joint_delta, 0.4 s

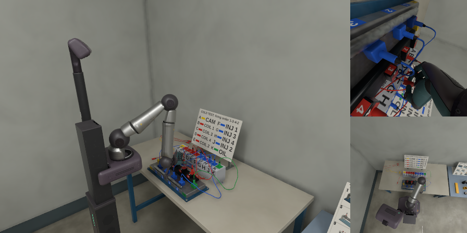R joints 23 59 -13 129 -58 -81 -80, 466 -89 131, 89 -21 -40, 18 98 -10, 2, tips 16 35 106, 19 57 109, 7 46 63, -10 43 55, -22 42 51. Torso joints 805. Base. Camera -355 -1091 903, 57 76 -32, 79 -61 -4

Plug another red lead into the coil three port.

R498523508491513495487498t501509496i501491495m500500500r500500500l500500500
